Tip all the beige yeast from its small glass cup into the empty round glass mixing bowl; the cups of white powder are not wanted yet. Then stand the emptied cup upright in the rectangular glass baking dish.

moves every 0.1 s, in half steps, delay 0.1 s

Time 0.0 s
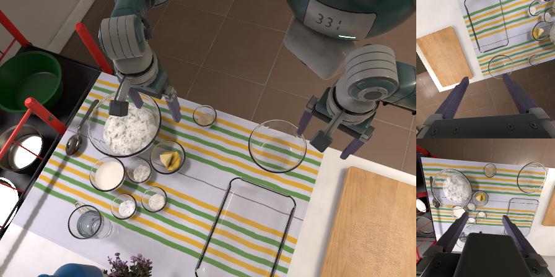C568 R460660328500600499592499460080e460622379 L541658307497600499417498556080e593622309

hold
R502508499500496500500
R503520497500488503500e496498508
R505544496501472507500e494498515
R509568495500454513500e493510516
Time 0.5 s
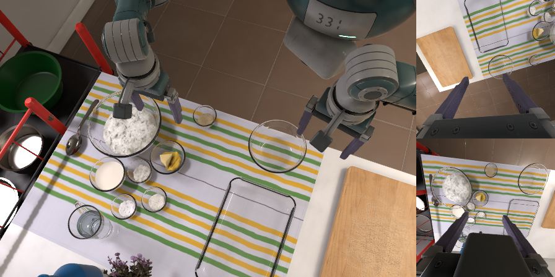C568 R460662328499600499594501465080e460622380 L541658307497600499417498556080e594621309

R516596497501438514500
R524614501504426517500
R530624509505420519500
R538626518509420521500
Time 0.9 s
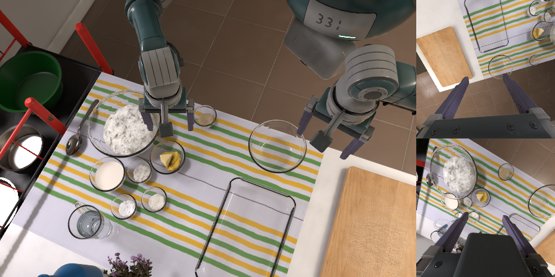C568 R464682327488599499599512509080e459627382 L541658307497600499417498556080e593622309

R541618531512420521500
R544610539514420520500
R544598552516422520500
R545588562519422520500
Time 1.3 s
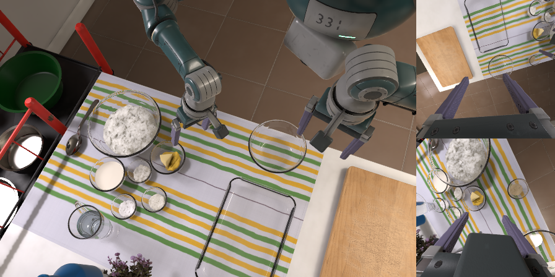C568 R472705334475597497577522560080e460636383 L541658307497600499417498556080e593622309

R543570568522424521500
R541556575526424523500
R533538576526428523500e511520491
R527522571526432520500
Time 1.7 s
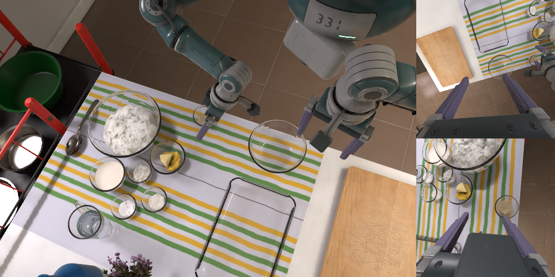C568 R480719348462593495532518593080e462644384 L541658307497600499417498556080e593622309

R516508561525444518500
R512502550523454515500
R506498533516468510500
R502498522511480507500
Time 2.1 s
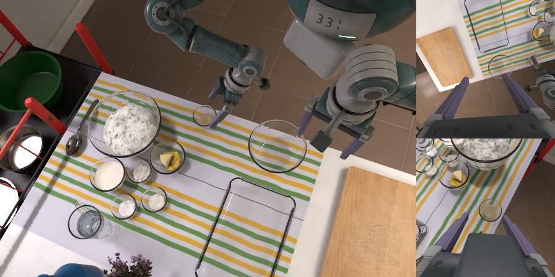C568 R484721359454588493493504600080e463646382 L541658307497600499417498556080e593622309

R500498510505490503500
hold
R501500502
hold
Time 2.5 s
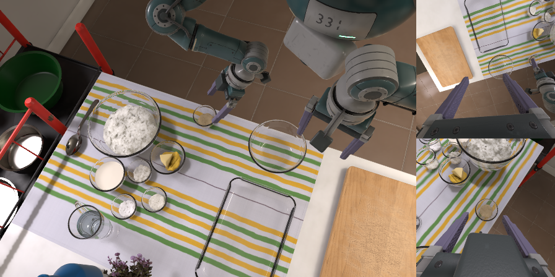C568 R484720361452588493486500599080e464646382 L541658307497600499417498556080e594622309

hold
R496508501
R490520503
R481534502
R477542500
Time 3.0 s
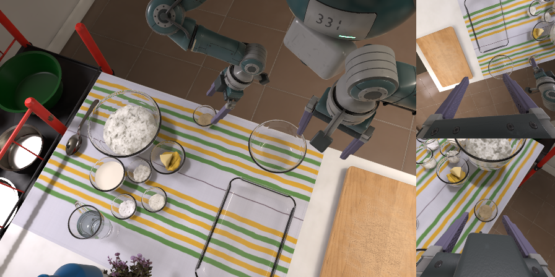C568 R483723362452588493487500599080e464647382 L541658307497600499417498556080e594622309

R475546497
R476544499
R479538496500500500500
R483534498
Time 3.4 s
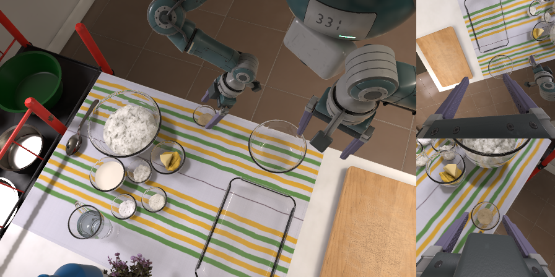C568 R478732361452588494487500599080e464649384 L541658307497600499417498556080e594622309

R487526497
R489520499
R492514499
R494508499
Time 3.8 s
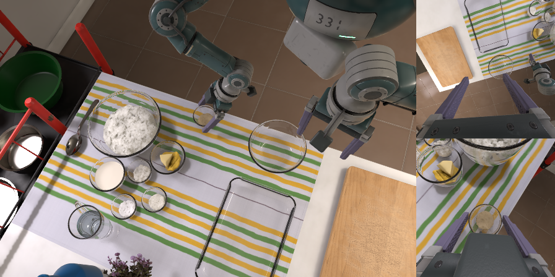C568 R475737361452588494487500599080e464651385 L541658307497600499417498556080e593622309

hold
hold
R500500500500500500494
hold
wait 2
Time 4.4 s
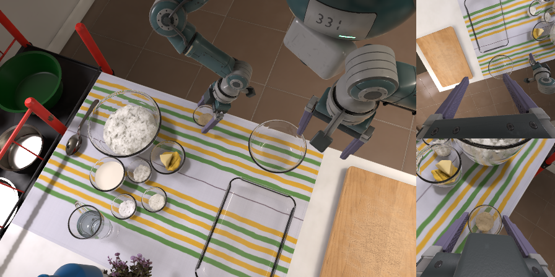C568 R475737361452588494487500599080e464651385 L541658307497600499417498556080e594622309

R500500500500500500494
hold
R500500500500500500494
hold
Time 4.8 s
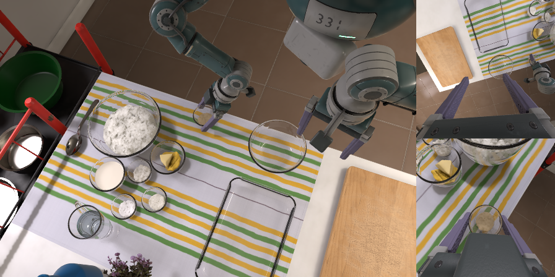C568 R475737361452588494487500599070e464651385 L541658307497600499417498556080e594622309

R500500500500500500494
hold
hold
R500492500
R502478499
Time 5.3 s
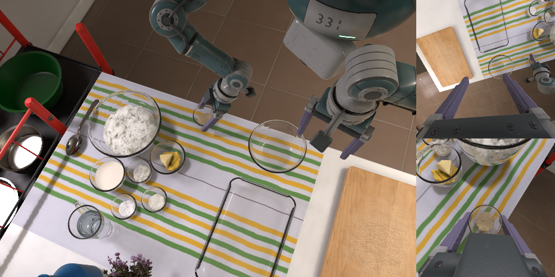C568 R475737361452588494487500599069e464651385 L541658307497600499417498556080e594622309

R503458495496502498500
R507442487491502495500
R522432470483506488500
R539430453476510480500
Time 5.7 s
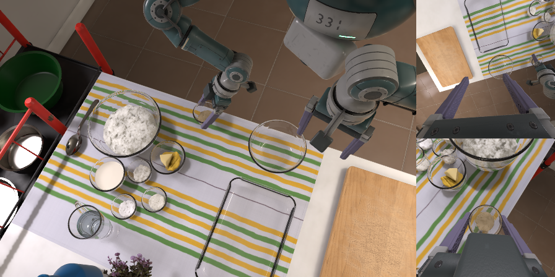C568 R477727358456589489488506599069e461645387 L541658307497600499417498556080e594622309

R560436434473516473500
R576448423471518467500
R593462414468522464500e514496460
R605474417471524461500
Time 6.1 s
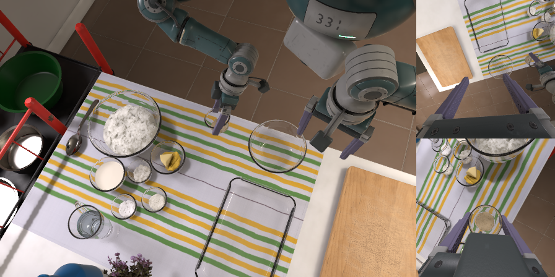C568 R488717346470593477501524597069e460643386 L541658307497600499417498556080e594622309

R614486425474524462500
R617494438477522459500
R619498450479522458500
R615498461481522454500
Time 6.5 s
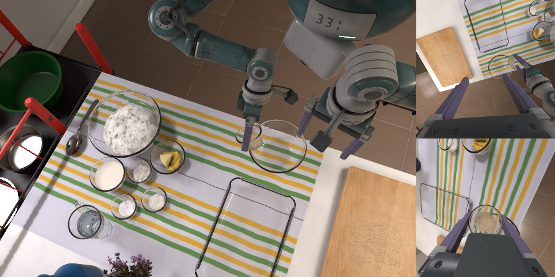C568 R511714332490593465525536590069e466646376 L541658307497600499417498556080e593622309

R604498472485520453500
R587498483488516456500
R559500491494512467500
R537500495497506477500
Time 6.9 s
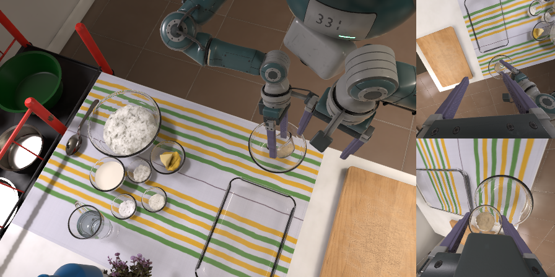C568 R530714327512589456547534581069e471654375 L541658307497600499417498556080e593622309

R517500499498504488500
hold
hold
hold
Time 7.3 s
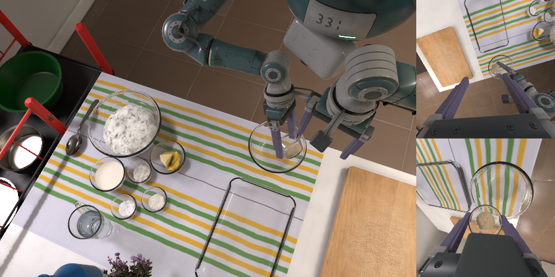C568 R533714327518587455552531580069e472656376 L541658307497600499417498556080e593622309

hold
R500500500500500497500
R500502500502500493500
R503504500503502487500
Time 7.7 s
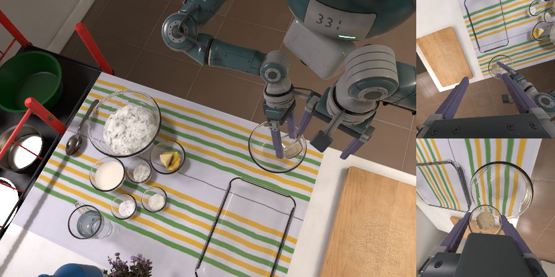C568 R533714327519587455552529580069e472656377 L541658307497600499417498556080e593622309

R503504500503504482500
R506504501500506474500
R506504498494506467500e476498543
R509502498490504459500
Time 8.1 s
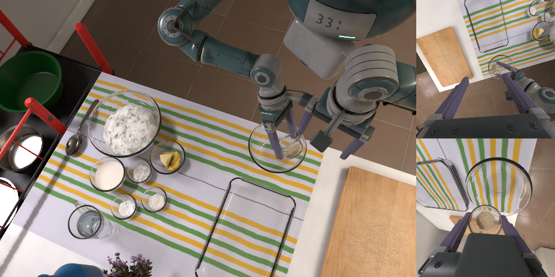C568 R534715327530584455558521579069e469656380 L541658307497600499417498556080e593622309

R509500498488502453500
R509498498485500450500
R510496500484498449500
R510494500482496450500
